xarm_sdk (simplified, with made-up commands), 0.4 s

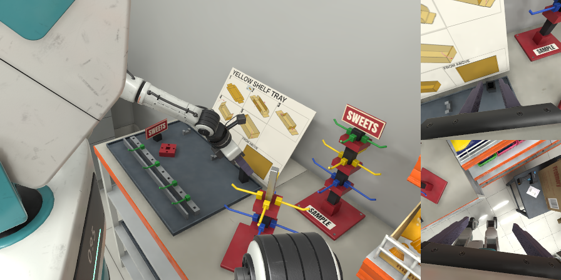R 334 -133 276, 0 0 -100, -17 -98 0, 128. L 520 530 70, 55 16 -82, 27 -96 0, 46. Base. Camera 239 -262 763, 16 80 -58, 99 -17 4
right.set_servo_cartesian([334.1, -133.4, 276.2, -179.9, -0.1, -10.0])
right.set_gripper_position(850)
left.set_servo_cartesian([520.1, 529.6, 69.7, 180.0, -35.1, 15.8])
left.set_gripper_position(304)
base.move(0.0, 0.0, 0.0)

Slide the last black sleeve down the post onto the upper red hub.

right.set_servo_cartesian([334.3, -133.5, 276.2, -179.9, -0.1, -10.0])
left.set_servo_cartesian([520.1, 528.7, 49.0, 179.9, -35.1, 16.1])
left.set_gripper_position(39)
base.move(-0.1, 0.0, 0.0)
